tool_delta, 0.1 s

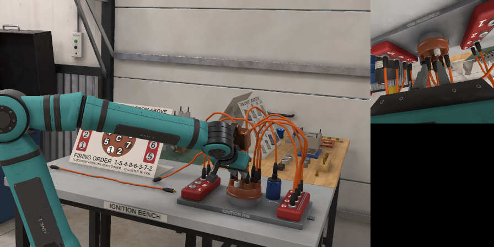R 191 396 1310, 40 62 67, -86 0 52, 24. Base. Camera 539, 1 18 98, 100 -5 0

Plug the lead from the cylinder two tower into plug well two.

R494537462510519510506 B500500500
